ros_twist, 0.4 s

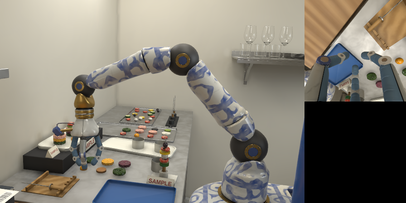R 574 61 114, -6 10 -99, 25 -96 -11, 34, tips 0 -25 147, 21 13 147, -22 13 147. Base. Camera 221 860 498, 17 -97 -20, -98 -18 4

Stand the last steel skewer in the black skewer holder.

twist: {linear: {x: 0.148, y: 0.005, z: -0.050}, angular: {x: 0.00, y: 0.01, z: 0.00}}
gripper: {position: 0.034}
thumb: {thumb_x: 0.000, thumb_y: 0.000, thumb_z: 0.000}
index: {index_x: 0.000, index_y: 0.000, index_z: 0.000}
middle: {middle_x: 0.000, middle_y: 0.000, middle_z: 0.000}
cmd_vel: {linear: {x: 0.000, y: 0.000}, angular: {z: 0.000}}
